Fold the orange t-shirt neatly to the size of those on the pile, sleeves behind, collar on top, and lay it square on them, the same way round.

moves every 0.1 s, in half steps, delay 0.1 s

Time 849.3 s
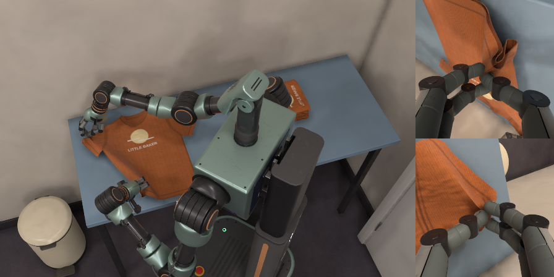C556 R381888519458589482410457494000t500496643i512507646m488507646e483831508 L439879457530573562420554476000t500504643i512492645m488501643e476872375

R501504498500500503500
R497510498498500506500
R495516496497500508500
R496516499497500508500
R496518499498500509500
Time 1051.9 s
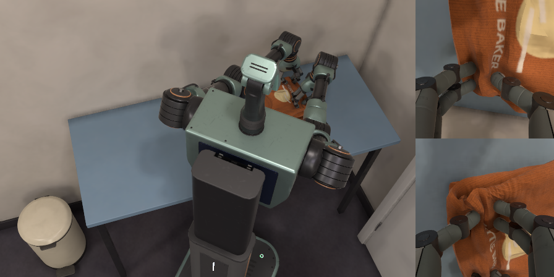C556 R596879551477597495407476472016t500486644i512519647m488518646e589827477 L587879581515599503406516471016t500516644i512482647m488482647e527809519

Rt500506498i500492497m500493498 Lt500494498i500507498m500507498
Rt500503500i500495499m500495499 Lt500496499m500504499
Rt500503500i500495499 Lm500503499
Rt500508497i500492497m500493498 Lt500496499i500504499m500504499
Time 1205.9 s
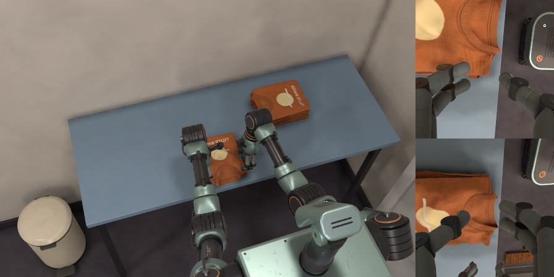C556 R533875480483598489531495405035t500474645i512525647m488526646e577829415 L500875471520598501529495404034t500526645i512475646m488475646e502828392

hold
hold
B503500500
B511500499
B524500499
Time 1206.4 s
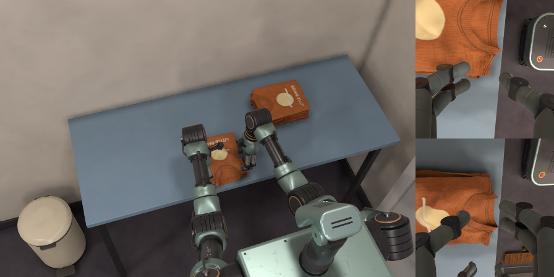C556 R533875480484598489531495405035t500474645i512525647m488526646e577828415 L500875471520598501529495404034t500526645i512475646m488475646e502828392

B536500498
B546501498
B552501497
B553501497
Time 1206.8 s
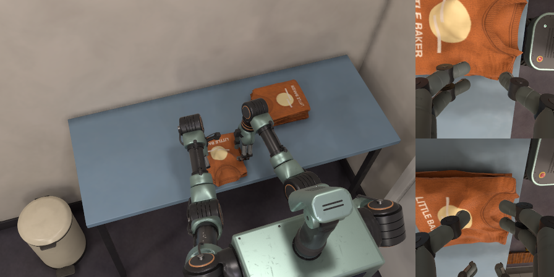C556 R529875493483598489531495405035t500474645i512525647m488526646e574828429 L497875484520598501528495404034t500526645i512475646m488475646e497828406

B552500497
B546500497
B538500498
B528500498
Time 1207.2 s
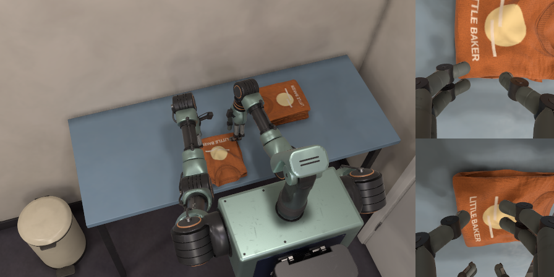C556 R524876515484598489530494405035t500474645i512525647m488526646e568829449 L491876506520598501528495404034t500526645i512475646m488475646e492828426

B516500499
hold
hold
hold
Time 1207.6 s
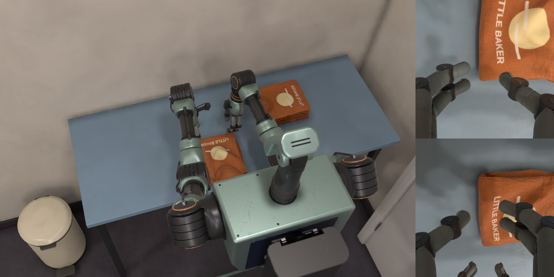C556 R522876523483598489530494405035t500474645i512525647m488526646e565829456 L489876514520598500527495404034t500526645i512475646m488475646e490828434

hold
hold
hold
hold
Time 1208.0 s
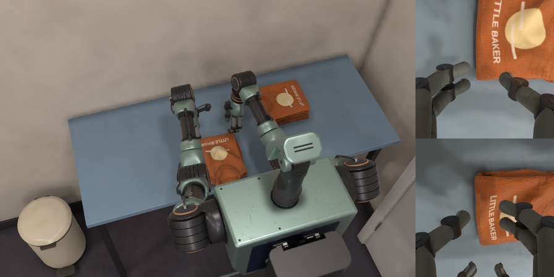C556 R522875522483598489530495405035t500474645i512525647m488526646e565828456 L490875513520598501527495404034t500526645i512475646m488475646e489828434

hold
hold
hold
hold
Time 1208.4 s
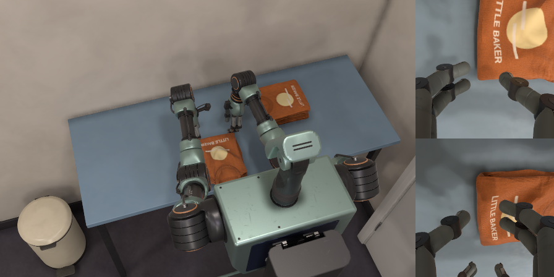C556 R522875522483598489530495405035t500474645i512525647m488526646e565829456 L490875513520598501527495404034t500526645i512475646m488475646e489828434

R501508498e501506506 L500508500e498504503
R501524498e501522506 L500522497e498522503
R501538498e502536504 L500538497e498536503
R501544498e501542506 L500544497e498542503
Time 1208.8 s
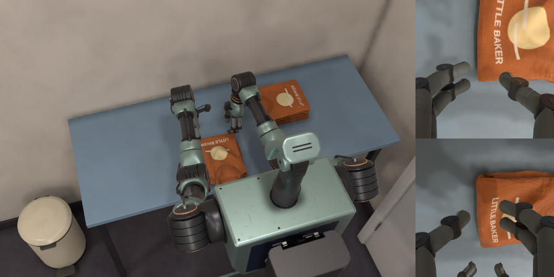C556 R522878522483598489530495405035t500474645i512525647m488526646e566831456 L490878513520598501527495404034t500526645i512475646m488475646e489830434

R501540498e499540504 L501540498e498540503
R500528497e499530504 L501528498e498530503
hold
hold
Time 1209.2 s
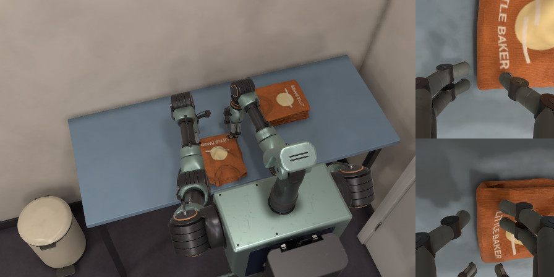C556 R522887522483598489530494405035t500474645i512525647m488526646e566840457 L489887513520598501527495404034t500526645i512475646m488475646e489839434

hold
R502500497 L501500496
hold
hold
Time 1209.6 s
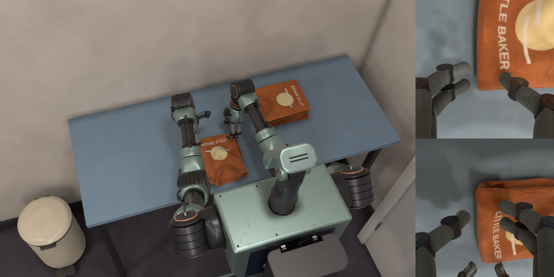C556 R522887522483598489530495405035t500474645i512525647m488526646e565840456 L490887513520598501527495404034t500526645i512475646m488475646e489839434

R500500497498500499500
R500500497496500499500 L501500498497500500500
R497502498494500498500 L501502498494500501500
R498506499491500495500 L501504498493502499500
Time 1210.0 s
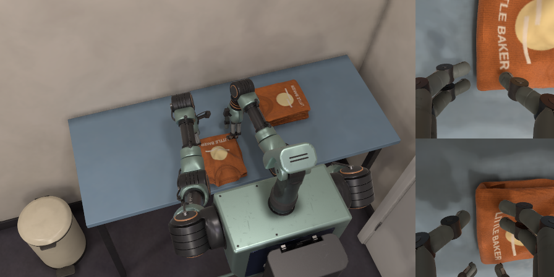C556 R522887522484598488530493405035t500474645i512525647m488526646e565839457 L490887513520598500527494404034t500526645i512475646m488475646e489839435

R497508498488498496500 L501508498493502499500
R500510497488498496500 L501510498493500499500
R500512497488498496500 L501510498491500498500
R500512497488500496500 L501512498491502498500
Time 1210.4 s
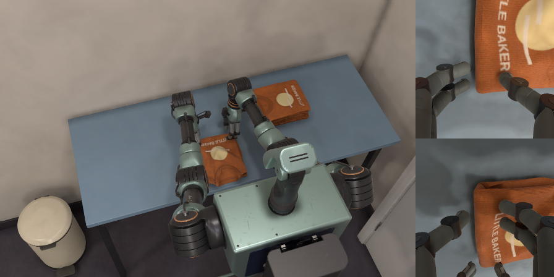C556 R521889522487597480530485406035t500474645i512525647m488526646e565834462 L490889513520598494526489404034t500526645i512475646m488475646e488836437

R500514497491500498500 L500514497
R502516497496500499500 L500516497497500500500
R502514497498500499500 L501516496
R501512496 L501512496
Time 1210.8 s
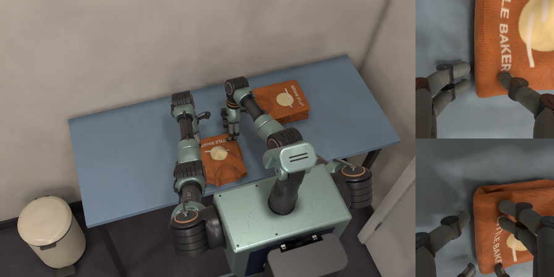C556 R521893522490596473530478407035t500474645i512525647m488526646e565826467 L490892513521597490526484405034t500526645i512475646m488475646e486832440

R501510496 L501512496
R501506496 L500508497
R501504496
hold
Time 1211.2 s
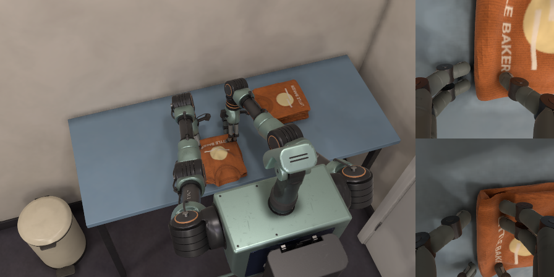C556 R521895522490596473530478407034t500475645i512525647m488526646e565823469 L490895513521597490526484405034t500526645i512475646m488475646e486831440

Rt500498501 Lt500500501m500500501
R503502492m500499500
hold
Rt500497501
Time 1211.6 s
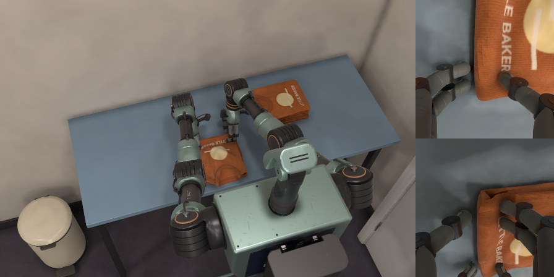C556 R521895522490596474530478407033t500475645i512525647m488526646e565823469 L490895513521597490526484405034t500526646i512475646m488475646e486831440

R502504494t500501501i500497500m500497500 Lt500499499
R502504494496500499500t500505499i500496499m500497499 L502500494498500499500t500494498i500503499m500504499
R503502490493498499500t500511497i500491498m500492498e497434530 L503500492496500499500t500489497i500507499m500508498
R505502486494498498500t500518493i500485495m500486496e500474510 L502500491t500483494i500512497m500513496
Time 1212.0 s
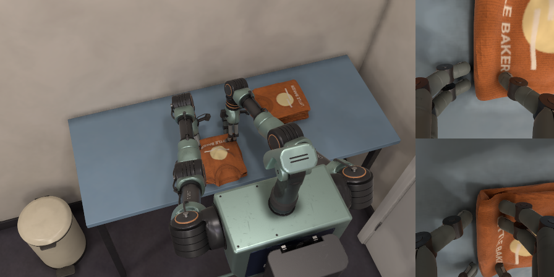C556 R521895522490596473530477407030t500477645i512524646m488523646e564821470 L490895513521597489526484405032t500525645i512475646m488476647e486831440

R505498486498500499500t500516494i500485496m500486496e502538484 L502496491500500500500t500481493i500515496m500515496
R504494488506502502500t500517493i500484495m500485495e504578462 L502494491506500502500t500484494i500513496m500513496
R505490486512502504500i500486496m500488496e505586451 L502492491510500503500t500488496i500511497m500511497
R507490485515502504500t500512495i500487496m500488496 L503492490513498503500t500488496i500510497m500511497
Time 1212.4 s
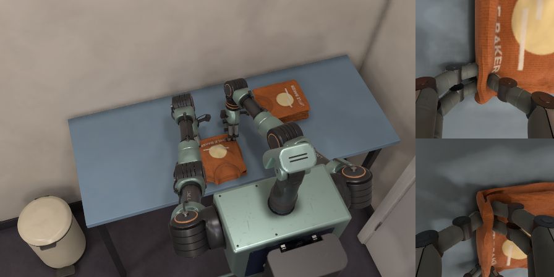C556 R521895521490596472530476408005t500491640i512513644m488513643e565825468 L490895512521597489526484405005t500509641i512486643m488488644e487834439

R505490486518504503500t500513494m500488496 L503490490513498503500t500487495i500511497m500512496
R504490488516504502500t500514494i500487495m500487496 L502492491510498503500t500486494i500512496m500513495
R503490490513502503500 L502492491508498503500t500485493i500514495m500514494
R502494494t500515493i500486495m500487495 Lm500515494
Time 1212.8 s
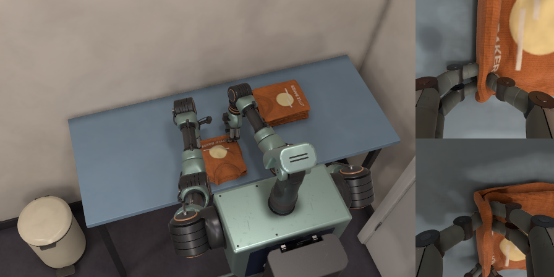C556 R522894519487598483528488405004t500491641i512512644m488512644e565839457 L491893511519598498527493404004t500509642i512487645m488487645e490841433

Rm500486495 L501496496503500500500t500484492i500515494m500516494
R501498498t500516492
Ri500485494m500486494
Rt500517492m500486494 Li500515494m500517493
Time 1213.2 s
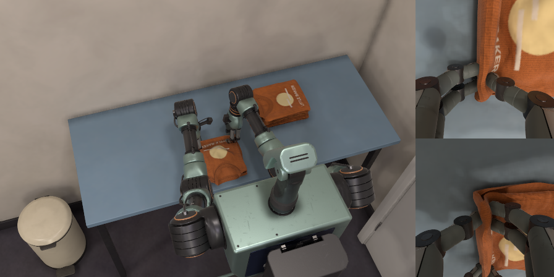C556 R522893519486598486528491405004t500491642i512512645m488512645e565841455 L491893510518598501528496404004t500508642i512487645m488487646e492843431

hold
Rm500485494
Ri500484493
Rt500517491
Rt500518491
hold
R501498498500504500500 L500498500502504501500
R501498498500510500500m500484493 L499498502502508501500
R500498497498510499500 L498498503502508501500i500516494
